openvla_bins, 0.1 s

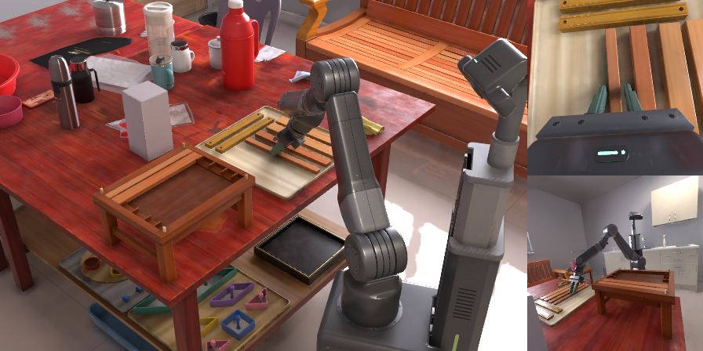R 47 -86 2176, -43 46 77, 65 -44 62, 32. Base. Camera 1201, -1 -82 -57

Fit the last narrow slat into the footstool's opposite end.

128 128 128 128 128 128 23 128 128 128
